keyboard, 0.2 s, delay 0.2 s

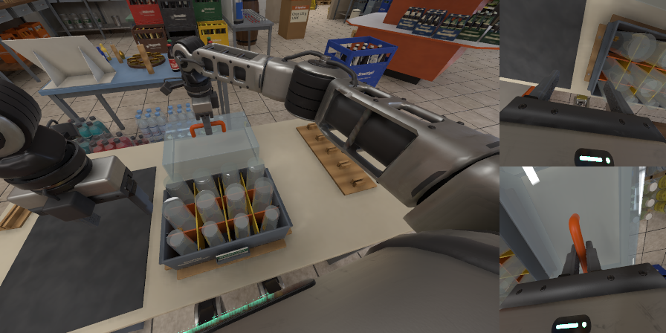R -134 338 438, 0 100 0, -26 0 97, 13. L -241 295 131, 0 100 0, 96 0 26, 84. Base. Head -19 50. Camera 461, 0 77 64, 100 0 0

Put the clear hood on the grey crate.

R> d5 r43 s15 x13 L> a45 r1 w2
